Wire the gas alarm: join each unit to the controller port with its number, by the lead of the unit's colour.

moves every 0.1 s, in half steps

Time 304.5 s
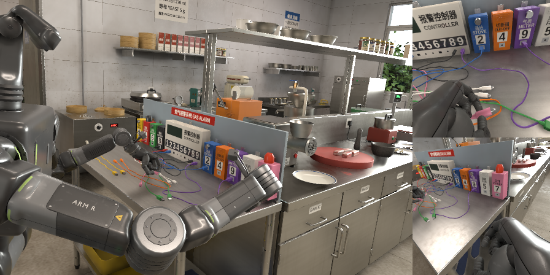C513 R520598473442574534551501586010t518529606i517565608m507543574r490540566l479540559e481576382 L452618585538589474449497414001t518465605i519443607m506455563r490457556l478458551e354604547

L552496495503438502500
L549496495502436504500
L550498493500436503500
L552498495502436501500
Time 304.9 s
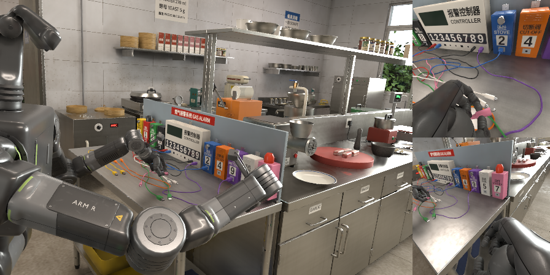C513 R520598473442574534551501586010t518529606i517565608m507543574r490540566l479540559e481576382 L461618585543590489482497402001t518465605i518443607m506455563r490457556l478458551e368608546

L552498495503438502500
L552496495503438502500e614504487
L552496495502438504500
L554496496503438502500
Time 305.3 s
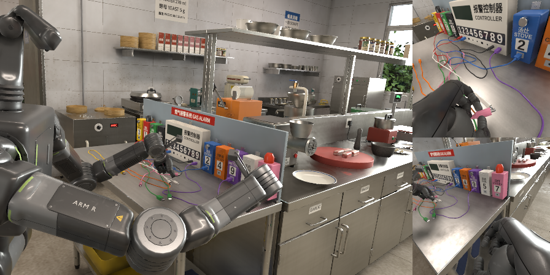C513 R520598473442574534551501586010t518529606i517565608m507543574r490540566l479540559e481576382 L472618585542590510528498404001t518465605i518443607m506455563r490457556l478458551e389610544

L548496494503444502500
L538496494502456501500
L522496494502472501500
L510496497
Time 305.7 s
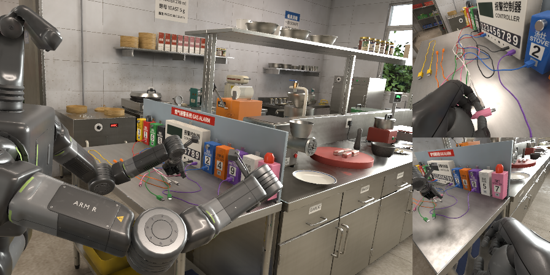C513 R520598473442574534551501586010t518529606i517565608m507543574r490540566l479540559e481576382 L480618585535591523555500417001t518465605i518443607m506455563r490457556l478458551e406608539

hold
hold
hold
hold
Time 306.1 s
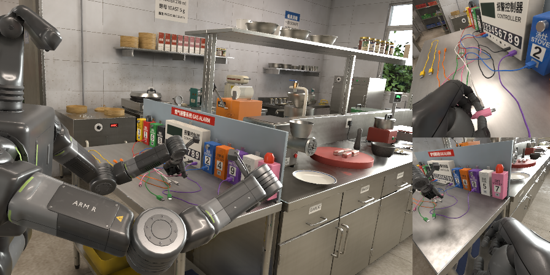C513 R520598473442574534551501586010t518529606i517565608m507543574r490540566l479540559e481576382 L480618585535591524556500417001t518465605i518443607m506455563r490457556l478458551e407608538

B504496501
B510489502
B519480503
B526473504
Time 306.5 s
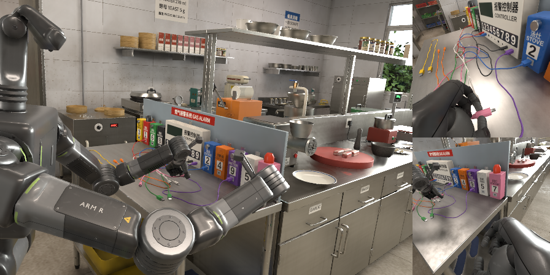C513 R525597470442575533550501586010t518529606i517565608m507543574r490540566l479540559e485576380 L485618582535591524557500418001t518465605i518443607m506455563r490457556l478458551e411608535

B533466506
B538460508
B543456508
L498498499 B546453508
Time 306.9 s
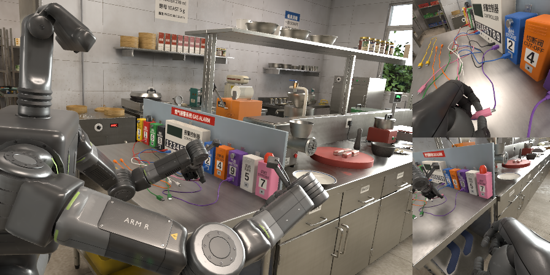C513 R542598462441574532549501587010t518529606i517565608m507543574r490540566l479540559e505576370 L499618573534591525558500419001t518465605i518443607m506455563r490457556l478458551e428608525

B549450509
B548449509
B548449509
B547451508
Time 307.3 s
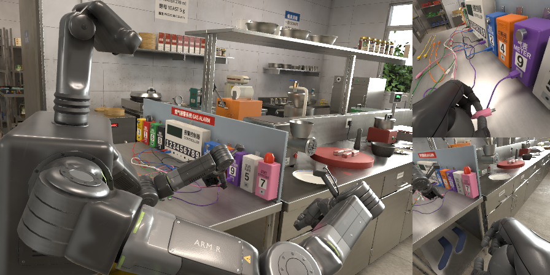C513 R569598449441574530546501589010t518529606i517565608m507543574r490540566l479540559e532576358 L523618560533591526561500421001t518465605i518443607m506455563r490457556l478458551e450608511

B544456508
B539460507
B534465507
B527471505
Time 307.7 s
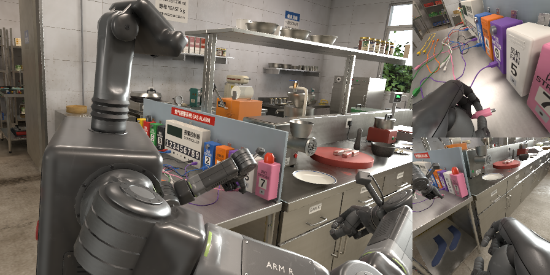C513 R588598441440574529544501590010t518529606i517565608m507543574r490540566l479540559e553576349 L540618551533591527562500422001t518465605i518443607m506455563r490457556l478458551e469608500

B520479504
B512487502
hold
hold
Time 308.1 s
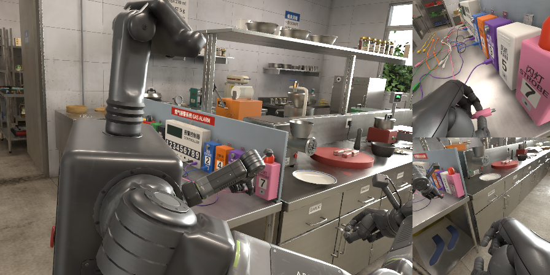C513 R593598439440574529544501590010t518529606i517565608m507543574r490540566l479540559e561576346 L545618548533591527563500422001t518465605i518443607m506455563r490457556l478458551e475608496

hold
hold
hold
hold
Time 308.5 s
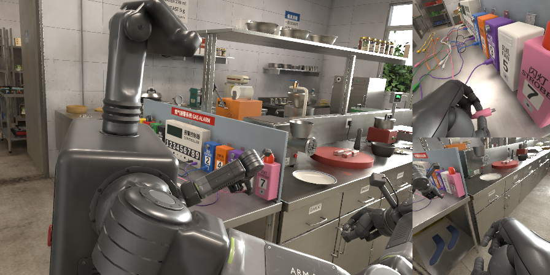C513 R593598440440574529544501590010t518529606i517565608m507543574r490540566l479540559e561576346 L544618549533591527563500422001t518465605i518443607m506455563r490457556l478458551e475608496

hold
hold
hold
Lt502493497
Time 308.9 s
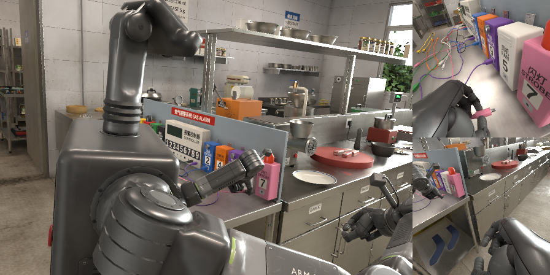C513 R593598440440574529544501590010t518529606i517565608m507543574r490540566l479540559e561576346 L544618549533591527563500422001t518465605i518443607m506455563r490457556l478458551e475608496

hold
hold
L512502504499496502500
L532512514498490503500
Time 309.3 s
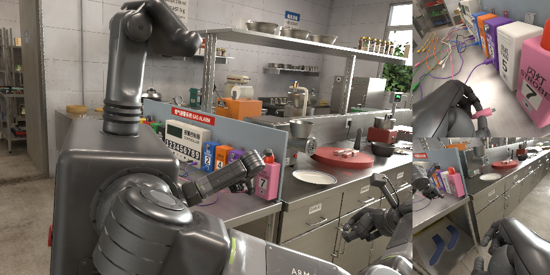C513 R593598439440574529544501590010t518529606i517565608m507543574r490540566l479540559e561576346 L545618549532591527564500423002t518465606i518443607m506455563r490457556l478458551e476607496

L549518522496488505500
L556520528496488505500
L549512528498490503500t501490496i502510494
L537506524t501488495i502512493
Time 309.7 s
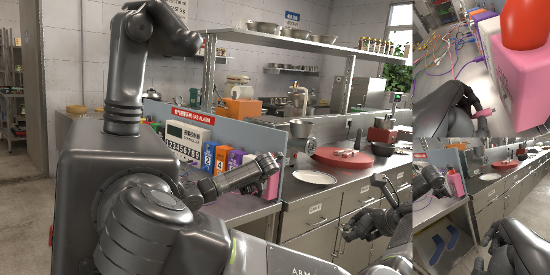C513 R593598440440574529544501590010t518529606i517565608m507543574r490540566l479540559e561576346 L554622554527592526569500428001t518465606i519443607m506455563r490457556l478458551e488601494

L522500514t502486493i503513491
Lt502483490i501515491
Lt502488493i497510494m500500499
Lt502491496i500508497
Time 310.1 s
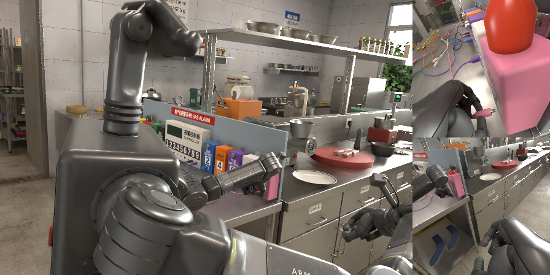C513 R593598439440574529544501590010t518529606i517565608m507543574r490540566l479540559e561576346 L557623556527592527570500428001t517465606i519443607m506455562r490457556l478458551e491598494

hold
Li502508496
L498496499i502509495m500500501
L502496501499494502500
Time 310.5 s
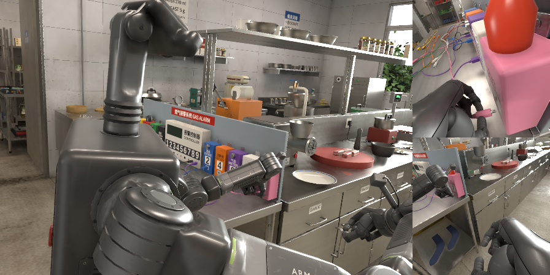C513 R593598439440574529544501590010t518529606i517565608m507543574r490540566l479540559e561576346 L557623556527592527570500428001t517465606i519443608m506455562r490457556l478458551e491599494

L505494504496490505500
L508494503
L506494502500496503500
L506496502502498501500
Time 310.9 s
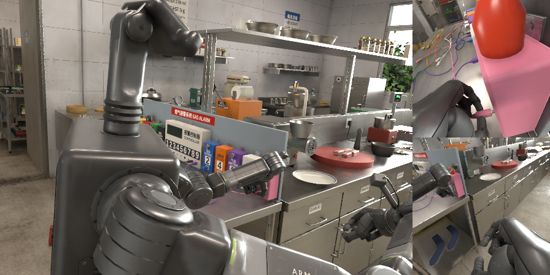C513 R593598439440574529544501590010t518529606i517565608m507543574r490540566l479540559e561576346 L558622557524593527573501432001t516465606i519443608m506455563r490457556l478458551e495595494

L506496502
Lt503489494i502511493
Lt503487493i502513492
Lt503485492i501514491
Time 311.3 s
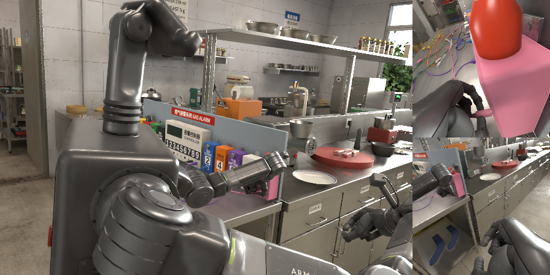C513 R593598440440574529544501590010t518529606i517565608m507543574r490540566l479540559e561576346 L559622558523593527573501432001t516465606i521443608m506455563r490457556l478458551e496594494

Lt504484491i501516490
Lt504481489i502518488
L503496500501498498500t505477484i503522484
L501496498501494498500t505476483i505522483
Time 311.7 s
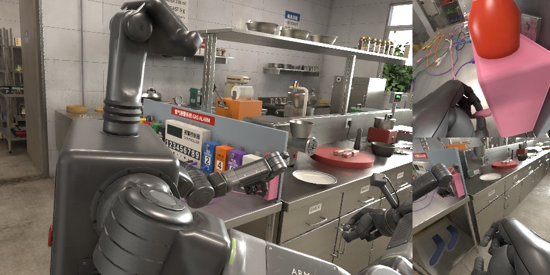C513 R593598439440574529544501590010t518529606i517565608m507543574r490540566l479540559e561576346 L559623558523593527573501432000t516464606i519443607m506455563r490457556l478458551e496594494

L503496500501492498500t505475483i505523483
Lt506475483
L506496502500494500500
L508496503500494500500
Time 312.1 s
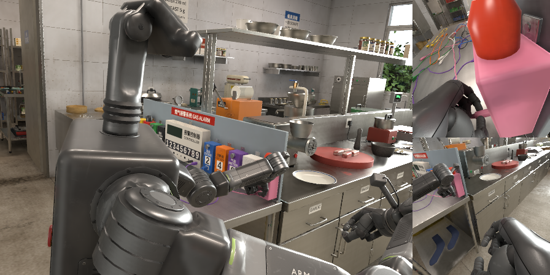C513 R593598439440574529544501590010t518529606i517565608m507543574r490540566l479540559e561576346 L559623558523593528576501435000t516464606i519443608m506455563r490457556l478458551e498593493

L511494506501492498500
L512494507501492498500
L514494508500492497500
L514496508498492499500
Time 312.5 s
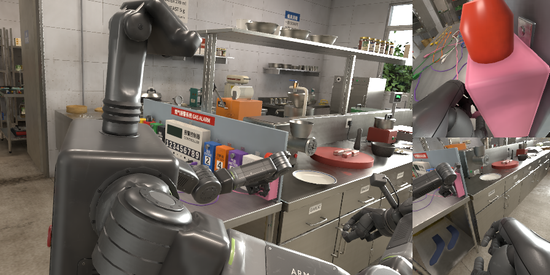C513 R593598439440574529544501590010t518529606i517565608m507543574r490540566l479540559e561576346 L560623559521593529580501439000t515463606i519443608m506455563r490457556l478458551e501589492

L514496508501492498500
L517496511501492498500
L515496509501494498500
L514496508
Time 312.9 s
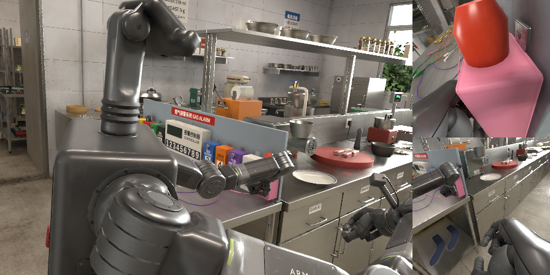C513 R592598439440574529544501590010t518529606i517565608m507543574r490540566l479540559e561576347 L561623560519593531583501444000t511462605i519443607m506455563r490457556l478458551e505585492

L508496503501506498500
L500496500501520498500
L495496496500522500500
L497496498
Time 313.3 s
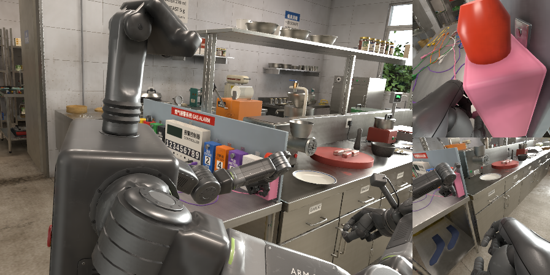C513 R593598439440574529544501590010t518529606i517565608m507543574r490540566l479540559e561576347 L561622559522593529577501437000t513463605i519443607m506455563r490457556l478458551e501590493

hold
L501496498500502500500
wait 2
Lt506482489i504518488
Lt502494497i501506497
Lt500501500i501500500
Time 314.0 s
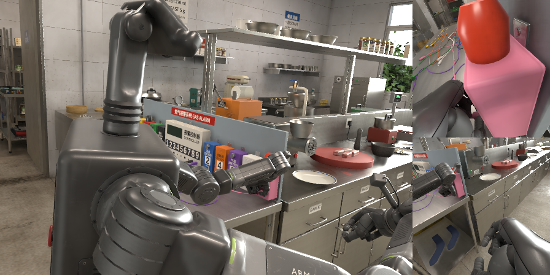C513 R593598439440574529544501590010t518529606i517565608m507543574r490540566l479540559e561576346 L561622559522593529577501436000t512463605i519442608m506455563r490457556l478458551e500590493

Lt500501500i500499500
Lt501502500i500499500
Lt501502500i500499500
Lt501506501i499495499m500501502r500501502l500501501
Lt503506501i499494499m500501506r500502504l500502504
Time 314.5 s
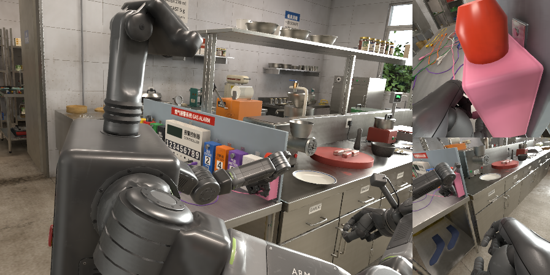C513 R593598439440574529544501590010t518529606i517565608m507543574r490540566l479540559e561576346 L561622559523593528577501436004t513466605i519440608m506455563r490457556l478458551e500590493

Lt504504501m500502507r500504505l501503504
Lt503501500i499499500m500501507r500501506l501501505
L497496498m500500505r500500504
Lr500499503l501500503
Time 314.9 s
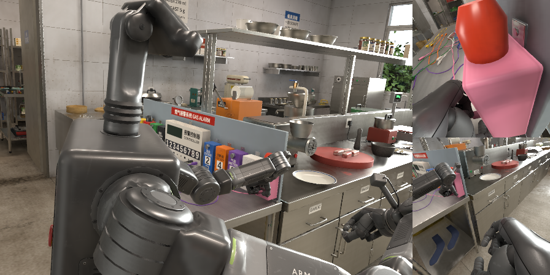C513 R593598439440574529544501590010t518529606i517565608m507543574r490540566l479540559e561576346 L561622559523593528577501436010t517471606i517435607m506457572r490459563l478461557e500590493

Lt501500500m500500502r500500502l500500502
Lr500500502l500500502
L497492498m500500501
L492478494r500501501
L484458488
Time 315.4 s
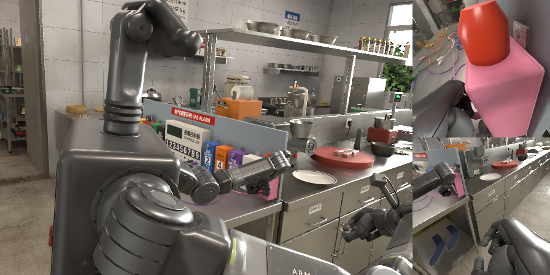C513 R593598439440574529544501590010t518529606i517565608m507543574r490540566l479540559e561576346 L561621559523593528577501436010t518471606i517435607m506457574r490459566l478461559e500591493

L468440473
L451432462500506500500e457530517
L433442456500522497500e425548525
L422458460498540496500
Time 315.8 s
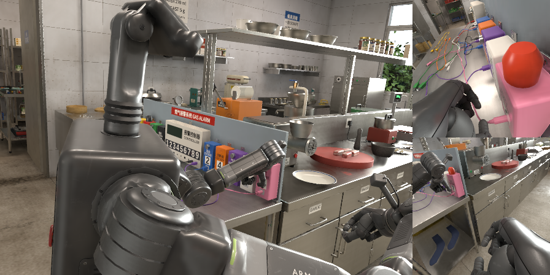C513 R593598439440574529544501590010t518529606i517565608m507543574r490540566l479540559e561576346 L555611554524593528575501434010t518471606i517435607m506457574r490460566l478461559e492596496

L420476466498556496500
L425490473498562496500
L433498476498566496500
L436500478498566496500
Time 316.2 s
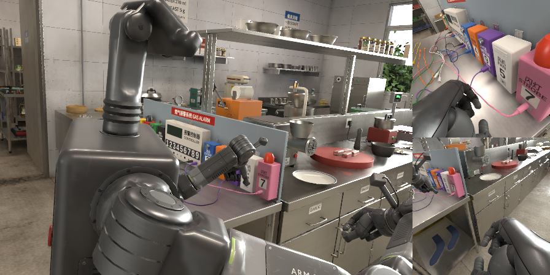C513 R593598440440574529544501590010t518529606i517565608m507543574r490540566l479540559e561576346 L540608547536592514543498410010t518471606i517435607m506457574r490460566l478461559e469606501

L437500480498566496500e376516513
L437500480498564496500
L439500481498564496500
L439500481499566494500
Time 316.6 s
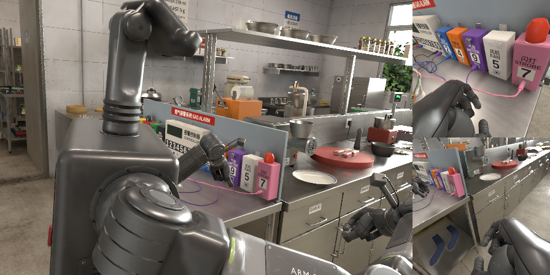C513 R593598439440574529544501590010t518529606i517565608m507543574r490540566l479540559e561576346 L528608543541591497501496400010t518471606i517435607m506457574r490460566l478461559e446609502

L439500481499564494500
L440500479498564493500
L440500479498564496500
L440500479498566496500
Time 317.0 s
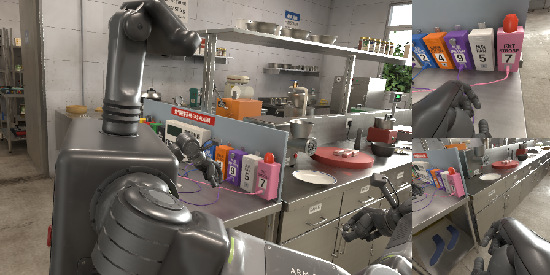C513 R593598439440574529544501590010t518529606i517565608m507543574r490540566l479540559e561576346 L517609539539590479460496409010t518471606i517435607m506457574r490460566l478461559e429609499

L440502479498566496500
L443502479496566495500
L443502479496566495500
L443500479499566494500
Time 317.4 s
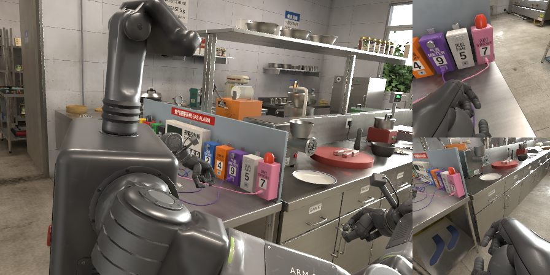C513 R593598439440574529544501590010t518529606i517565608m507543574r490540566l479540559e561576346 L507609536530588465429496430010t518471606i517435607m506457574r490460566l478461559e420607497

L443500479499566494500
L444502477498566496500
L444502477498564496500
L447500477498562496500
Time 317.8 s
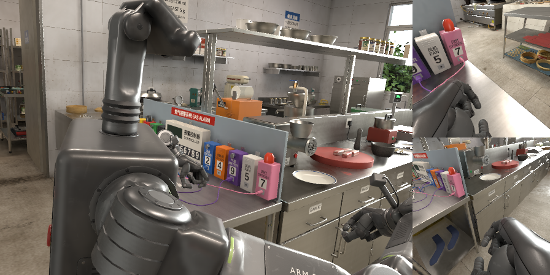C513 R593598439440574529544501590010t518529606i517565608m507543574r490540566l479540559e561576346 L494610531513587453405499470010t518471606i517435607m506457574r490460566l478461559e417604499

L455500480498552496500e491476518
L468498486500538497500e484472518
L482500491498522499500e486478512
L494498495500508500500
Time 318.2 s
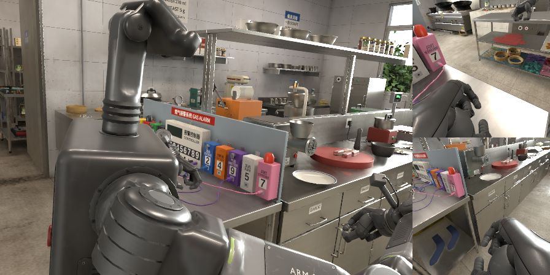C513 R593598439440574529544501590010t518529606i517565608m507543574r490540566l479540559e561576346 L487610528502587450400501497010t518471606i517435607m506457574r490460566l478461559e414599502

hold
hold
hold
B499502500
